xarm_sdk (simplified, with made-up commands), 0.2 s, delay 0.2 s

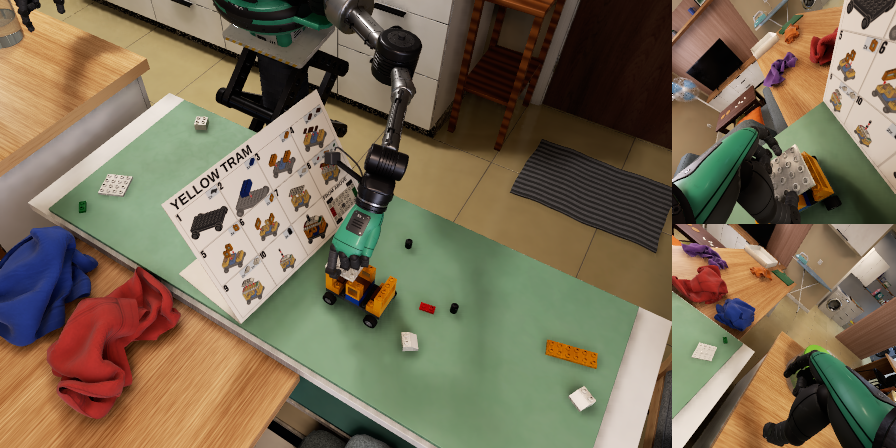R 499 -246 335, 0 0 -100, 100 2 0, 47, tips 15 4 124, 15 89 125, 6 43 74, -10 40 66, -21 39 59. L 582 610 131, -2 -1 -100, -100 -1 2, 36, tips 15 -12 113, 16 -80 113, 6 -46 63, -11 -43 56, -22 -42 51. Base. Camera 1107 917 1017, -52 -33 -78, -54 84 0
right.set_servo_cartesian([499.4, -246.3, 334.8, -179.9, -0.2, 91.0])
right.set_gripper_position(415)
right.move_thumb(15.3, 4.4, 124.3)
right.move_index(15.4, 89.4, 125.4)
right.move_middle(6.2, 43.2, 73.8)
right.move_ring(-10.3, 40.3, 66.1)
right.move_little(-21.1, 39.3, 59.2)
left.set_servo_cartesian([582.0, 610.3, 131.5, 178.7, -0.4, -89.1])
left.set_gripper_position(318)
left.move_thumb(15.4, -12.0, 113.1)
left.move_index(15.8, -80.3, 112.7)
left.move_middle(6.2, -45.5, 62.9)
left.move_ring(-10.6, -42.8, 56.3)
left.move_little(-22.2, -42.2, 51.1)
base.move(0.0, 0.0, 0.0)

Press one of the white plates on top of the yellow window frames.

right.set_servo_cartesian([499.5, -246.7, 334.7, -179.8, -0.2, 91.0])
right.move_thumb(15.5, 4.7, 124.4)
right.move_index(14.7, 89.7, 125.3)
right.move_middle(6.2, 43.3, 73.4)
right.move_ring(-10.3, 40.3, 66.0)
right.move_little(-20.7, 39.3, 59.4)
left.set_servo_cartesian([581.9, 610.7, 124.7, 178.7, -0.3, -89.6])
left.set_gripper_position(182)
left.move_thumb(16.0, -23.5, 111.2)
left.move_index(17.0, -69.4, 109.8)
left.move_middle(6.3, -45.5, 62.8)
left.move_ring(-10.7, -42.9, 56.1)
left.move_little(-21.7, -42.2, 51.0)
base.move(0.0, 0.1, 0.0)
